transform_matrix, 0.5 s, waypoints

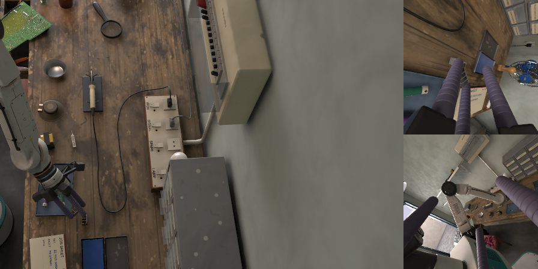R 321 -87 574, 29 95 -8, 95 -29 -5, 116. L 605 294 69, 72 -2 -69, 69 -2 72, 43. Camera 1026 17 1566, -17 44 -88, 78 60 15
right matrix: 0.069 0.955 0.289 0.321 0.064 -0.293 0.954 -0.087 0.996 -0.047 -0.082 0.574; gripper: 0.116
left matrix: 0.024 0.691 0.722 0.605 1.000 -0.018 -0.015 0.294 0.003 0.722 -0.692 0.069; gripper: 0.043

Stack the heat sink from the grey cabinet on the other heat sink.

right matrix: 0.068 0.955 0.288 0.322 0.065 -0.293 0.954 -0.086 0.996 -0.046 -0.082 0.574
left matrix: 0.009 0.693 0.721 0.635 1.000 -0.005 -0.008 0.294 -0.002 0.721 -0.693 0.049; gripper: 0.035
